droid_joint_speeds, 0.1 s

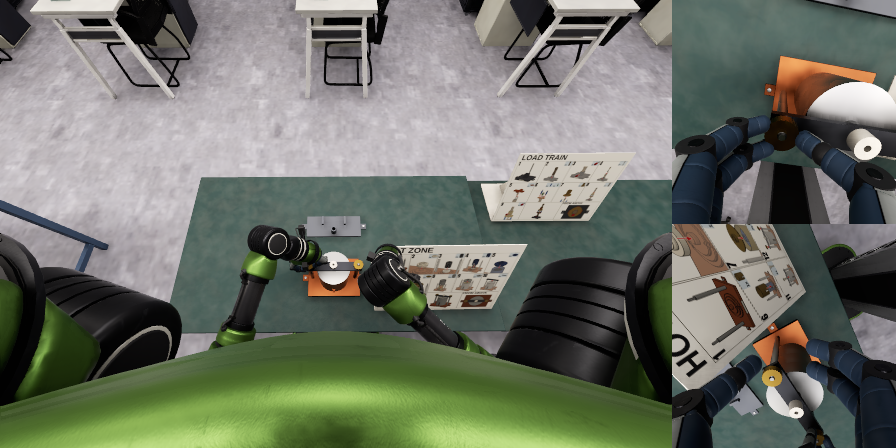R joints -50 -31 143 -39 -97 -116, 253 -120 257, 0 0 -100, -91 41 0, 39, tips 0 -29 145, 12 28 146, -12 27 147. L joints -17 -24 128 37 -87 116, 297 83 191, -1 0 -100, 8 -100 0, 19, tips 0 19 144, 12 -20 146, -12 -15 145. Torso joints 805. Base. Head 0 66. Camera 87 -1 968, 41 0 -91, 0 -100 0

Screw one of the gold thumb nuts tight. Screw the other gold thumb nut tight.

[0.00, 0.00, 0.00, 0.00, 0.00, 0.00, 0.69, 0.000, 0.000, 0.000, 0.000, 0.000, 0.000, 0.000, 0.000, 0.000, 0.00, 0.00, 0.00, -0.04, 0.10, 0.13, 0.95, 0.000, 0.100, 0.040, 0.000, -0.100, 0.040, 0.000, -0.070, 0.030, 0.000, 0.000, 0.000, 0.00, 0.00, 0.00]
